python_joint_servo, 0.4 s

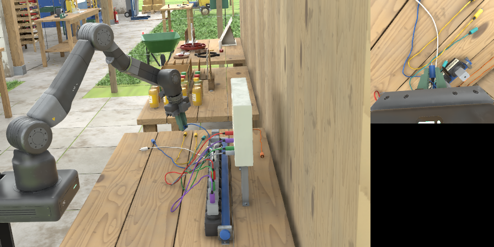R joints -50 55 64 -6 50 -87, 546 456 142, 18 10 -98, 63 76 19, 15. Torso joints 503. Base. Camera 742 -1509 794, -9 95 -31, 100 7 -7
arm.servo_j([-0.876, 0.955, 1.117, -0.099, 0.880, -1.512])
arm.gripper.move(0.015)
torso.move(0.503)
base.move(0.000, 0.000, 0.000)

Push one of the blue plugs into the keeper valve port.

arm.servo_j([-0.784, 0.882, 1.363, -0.637, 0.684, -1.411])
arm.gripper.move(0.000)
